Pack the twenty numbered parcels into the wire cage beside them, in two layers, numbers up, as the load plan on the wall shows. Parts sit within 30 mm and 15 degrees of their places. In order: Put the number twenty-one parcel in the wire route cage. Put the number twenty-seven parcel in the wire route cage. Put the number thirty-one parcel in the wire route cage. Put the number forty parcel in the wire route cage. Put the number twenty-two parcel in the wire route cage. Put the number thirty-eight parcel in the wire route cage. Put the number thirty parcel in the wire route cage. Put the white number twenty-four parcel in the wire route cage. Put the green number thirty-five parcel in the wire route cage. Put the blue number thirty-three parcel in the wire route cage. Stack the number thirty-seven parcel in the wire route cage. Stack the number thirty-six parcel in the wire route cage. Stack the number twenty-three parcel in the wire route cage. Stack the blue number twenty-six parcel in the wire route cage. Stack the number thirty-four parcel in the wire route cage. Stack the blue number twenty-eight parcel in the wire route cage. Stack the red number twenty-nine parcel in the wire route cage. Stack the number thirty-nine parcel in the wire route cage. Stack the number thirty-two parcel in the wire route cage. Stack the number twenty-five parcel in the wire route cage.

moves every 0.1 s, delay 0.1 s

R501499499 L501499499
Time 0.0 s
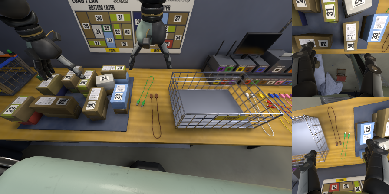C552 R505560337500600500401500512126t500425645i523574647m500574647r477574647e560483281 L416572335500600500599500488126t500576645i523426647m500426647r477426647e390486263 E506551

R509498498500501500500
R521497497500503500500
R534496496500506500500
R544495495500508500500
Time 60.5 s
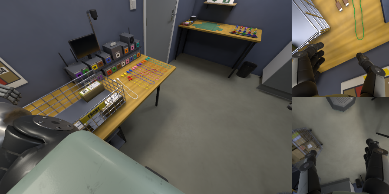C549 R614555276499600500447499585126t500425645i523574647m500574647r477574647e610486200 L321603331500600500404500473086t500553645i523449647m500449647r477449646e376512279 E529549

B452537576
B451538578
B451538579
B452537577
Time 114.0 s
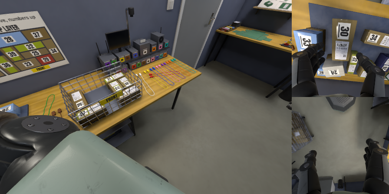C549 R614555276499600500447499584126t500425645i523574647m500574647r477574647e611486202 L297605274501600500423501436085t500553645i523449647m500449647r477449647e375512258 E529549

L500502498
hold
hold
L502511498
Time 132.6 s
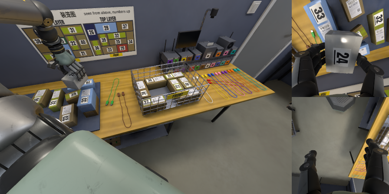C549 R614555276499600500447499585126t500425645i523574647m500574647r477574647e610486201 L399595375500600501400500508072t500547645i523457647m500457647r477457647e393502301 E529549

L537490500500471499500
L537492500499471499500e507499509
L536493500500472500500
L534494499500474500500
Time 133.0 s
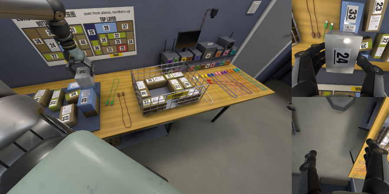C549 R614555276499600500447499585126t500425645i523574647m500574647r477574647e610486201 L415592375500600500407500464072t500547645i523457647m500457647r477457647e395502304 E529549

L530496499500477499500e509498508
L524497499500481499500e512493506
L514498499500489500500e509494504
Le504498502
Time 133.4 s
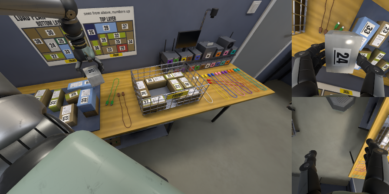C549 R613555276499600500447499585126t500425645i523574647m500574647r477574647e610486201 L425591375499600500420500440072t500547645i523457647m500457647r477457647e399500306 E529549

hold
hold
hold
hold
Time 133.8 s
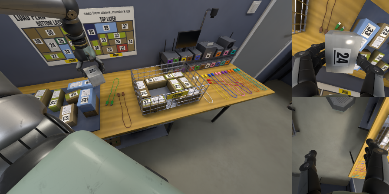C549 R614555276499600500447499584126t500425645i523574647m500574647r477574647e610486201 L425591376500600500420500440072t500547645i523457647m500457647r477457647e399500306 E529549

B502497496
B507489484
B514478467
B521467452
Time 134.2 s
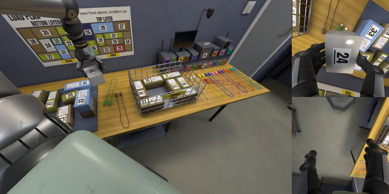C549 R614554276500600500446500584126t500425645i523574647m500574647r477574647e613486201 L426592376501600500420501440072t500547645i523457647m500457647r477457647e402500306 E529549

B526460441
B528456436
B527456436
B525460442
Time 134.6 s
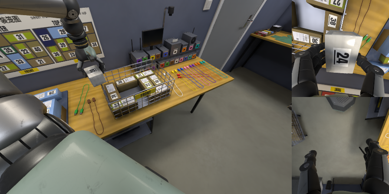C549 R614556276499600500447499585126t500425645i523574647m500574647r477574647e609486200 L425591375499600500420499440072t500547645i523457647m500457647r477457647e398499305 E529549

B520468453
B514478466
L496501499500500499500 B506490483
hold
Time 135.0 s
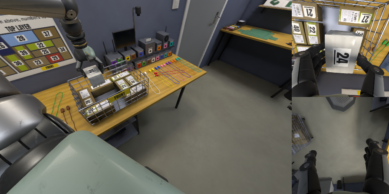C549 R613556276498600501447499584126t500425645i523574647m500574647r477574647e608486200 L424590375499600500420500440072t500547645i523457647m500457647r477457647e396500306 E529549

L494501500
hold
hold
hold
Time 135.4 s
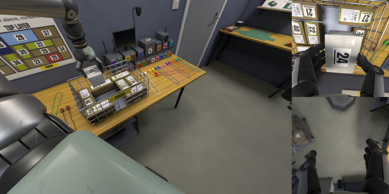C549 R614555276500600500447499584126t500425645i523574647m500574647r477574647e611486201 L425591376500600500420500440072t500547645i523457647m500457647r477457647e400500306 E529549

hold
hold
hold
L499499498
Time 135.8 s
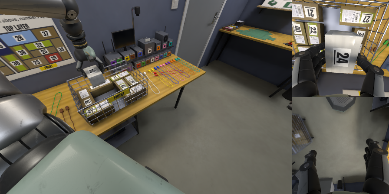C549 R613555276499600500447499584126t500425645i523574647m500574647r477574647e610486201 L425591376500600500420500440072t500547645i523457647m500457647r477457647e399500306 E529549

hold
L501508497
L502521495
L501535494499500499500
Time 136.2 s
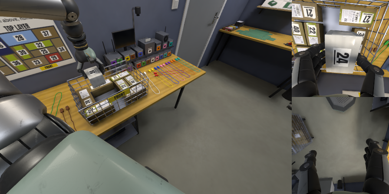C549 R614555276499600500447499584126t500425645i523574647m500574647r477574647e610486201 L425596375500600500420500440072t500547645i523457647m500457647r477457647e397502307 E529549

L500545495
L500550496
L501548497
L501543498
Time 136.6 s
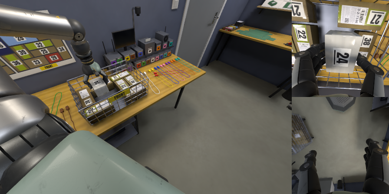C549 R614555276499600500447499584126t500425645i523574647m500574647r477574647e610486201 L425617373501600499420500440072t500547645i523457647m500457647r477457647e394513313 E529549

L500536499
L500531498
L500524499
L500518498
